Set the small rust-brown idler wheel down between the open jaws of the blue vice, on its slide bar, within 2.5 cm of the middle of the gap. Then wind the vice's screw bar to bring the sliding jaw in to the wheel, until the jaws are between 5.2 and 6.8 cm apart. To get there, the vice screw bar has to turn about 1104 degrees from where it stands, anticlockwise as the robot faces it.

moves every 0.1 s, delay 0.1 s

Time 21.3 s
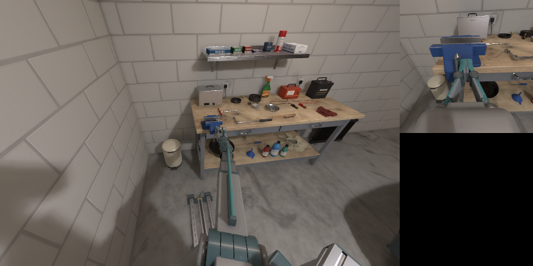C539 R538672477485500599599500515000e543665397

R504503491
R509505480
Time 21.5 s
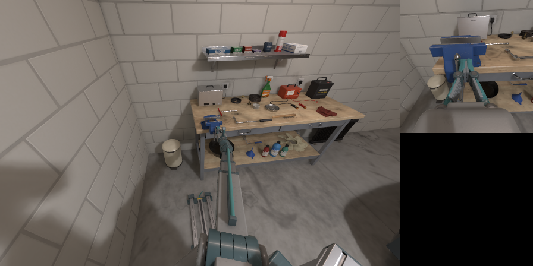C539 R538672477485500599599500515000e543665397

R512506466
R513505458500500500540
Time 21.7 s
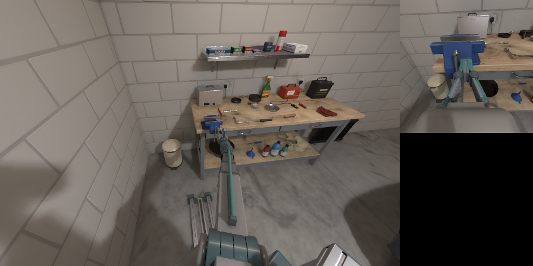C539 R540673474485500599599500515000e544665395

R510504459500500500540
R507503466500500500540
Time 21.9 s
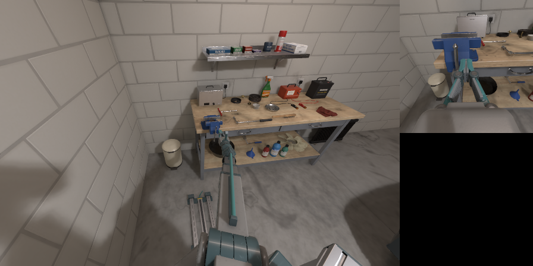C539 R541673468485500599599500515000e546666389

R505501479500500500540
R502500490500500500540
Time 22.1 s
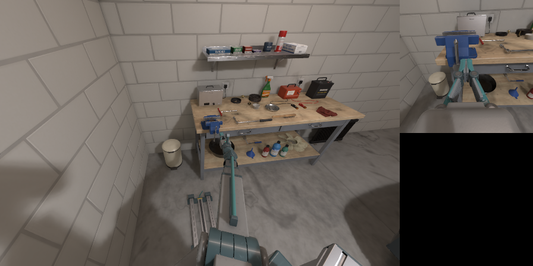C539 R543674461485500599599500515000e547666383

R500500497500500500540
R500500500500500500540
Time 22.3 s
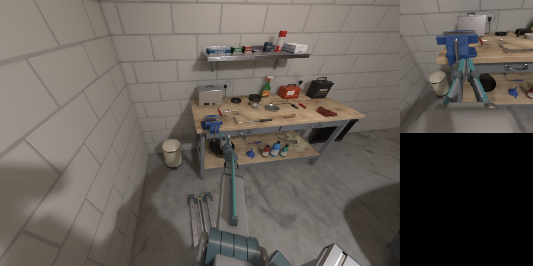C539 R543674459484500599599500516002e547666380

R500500501500500500540
R500500500500500500540
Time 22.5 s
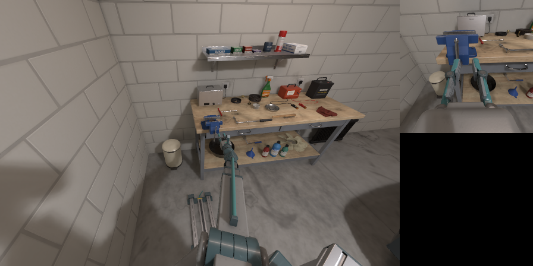C539 R543674459484500599599500516032e547666380

R500500500500500500540
R500500500500500500540
